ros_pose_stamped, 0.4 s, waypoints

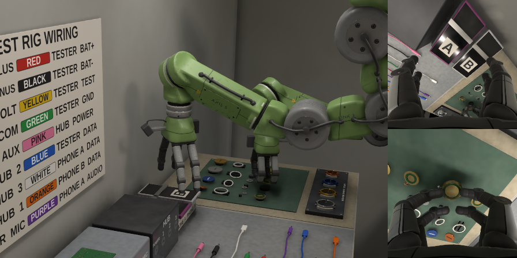R 390 40 834, 1 0 -100, -70 71 0, 26, tips 18 -21 131, 18 21 131, -18 13 128, -18 -13 128. L 434 357 932, 1 0 -100, 88 -48 1, 126, tips 18 74 147, 18 -74 147, -18 -74 147, -18 74 147. Base. Camera -363 1279 1412, 61 -74 -29, -77 -64 2
right_pose: {position: {x: 0.3898, y: 0.0401, z: 0.8338}, orientation: {x: -0.380, y: 0.925, z: 0.000, w: 0.003}}
right_gripper: {position: 0.0259}
right_thumb: {thumb_x: 0.0184, thumb_y: -0.0214, thumb_z: 0.1309}
right_index: {index_x: 0.0184, index_y: 0.0205, index_z: 0.1311}
right_middle: {middle_x: -0.0184, middle_y: 0.0132, middle_z: 0.1282}
right_ring: {ring_x: -0.0184, ring_y: -0.0134, ring_z: 0.1283}
left_pose: {position: {x: 0.4340, y: 0.3574, z: 0.9321}, orientation: {x: 0.860, y: 0.510, z: 0.002, w: 0.003}}
left_gripper: {position: 0.1261}
left_thumb: {thumb_x: 0.0184, thumb_y: 0.0740, thumb_z: 0.1466}
left_index: {index_x: 0.0184, index_y: -0.0741, index_z: 0.1465}
left_middle: {middle_x: -0.0184, middle_y: -0.0741, middle_z: 0.1465}
left_ring: {ring_x: -0.0184, ring_y: 0.0741, ring_z: 0.1465}
base: {forward: 0.0000, left: 0.0000, turn_left: 0.000}

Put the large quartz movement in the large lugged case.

right_pose: {position: {x: 0.2682, y: 0.0471, z: 0.8470}, orientation: {x: -0.380, y: 0.925, z: 0.000, w: -0.001}}
right_gripper: {position: 0.0114}
right_thumb: {thumb_x: 0.0184, thumb_y: -0.0167, thumb_z: 0.1286}
right_index: {index_x: 0.0184, index_y: 0.0135, index_z: 0.1284}
right_middle: {middle_x: -0.0184, middle_y: 0.0136, middle_z: 0.1284}
right_ring: {ring_x: -0.0184, ring_y: -0.0138, ring_z: 0.1284}
left_pose: {position: {x: 0.4337, y: 0.3574, z: 0.9323}, orientation: {x: 0.860, y: 0.510, z: 0.003, w: 0.004}}
